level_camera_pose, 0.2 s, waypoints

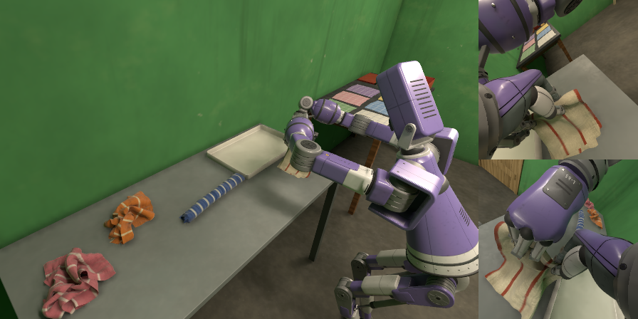R 307 744 1258, 0 100 1, -63 1 -78, 0, tips 15 36 125, 22 49 125, 4 50 126, -13 47 122. L 374 743 1204, 0 100 -1, -63 0 -78, 0, tips 15 -37 125, 22 -50 126, 5 -50 126, -13 -49 122. Base. Camera 1702, 3 56 83, 100 -5 0
R577686564500600501437501422000t500500500i500500500m500500500r500500500 L594686551500600499437500422000t500500500i500500500m500500500r500500500 B500500500

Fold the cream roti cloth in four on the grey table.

R583677572500600499441499419000t504535483i497480490m500490495r500501500 L600677558500600499436500423000t505466483i497519491m500510494r500501499
